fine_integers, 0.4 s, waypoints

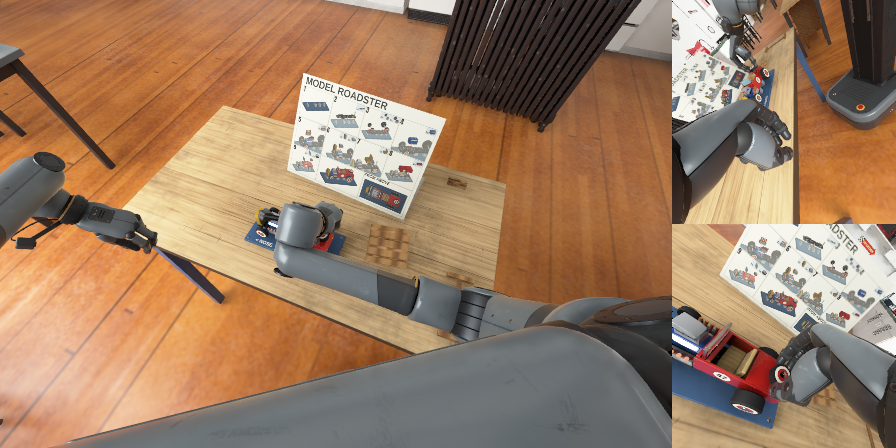R 498 -63 93, -1 2 -100, 75 -66 -2, 28, tips 18 21 124, 25 65 125, 6 65 125, -14 42 56. L 548 387 104, -1 1 -100, 17 98 1, 11, tips 17 -41 123, 25 -68 125, 6 -68 125, -14 -43 56. Base. Head -13 58. Camera 118 -15 735, 52 -12 -85, -22 -98 0
49775,-6259,9297,-28398,-12925,-35,2806,1763,2066,12388,2512,6495,12539,560,6549,12469,-1351,4228,5636,54812,38730,10381,-2720,-31236,-90,1072,1690,-4089,12261,2544,-6804,12450,560,-6816,12494,-1354,-4258,5625,0,0,0,-2191,10070

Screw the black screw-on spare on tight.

49634,-6003,9381,-30427,-7447,9,1351,1916,3439,12128,2412,5584,12292,560,5783,12199,-1340,4232,5628,54750,38835,10377,-2719,-31234,-84,1054,1681,-4085,12258,2574,-6734,12501,560,-6821,12491,-1337,-4218,5629,5,0,4,-2163,10062
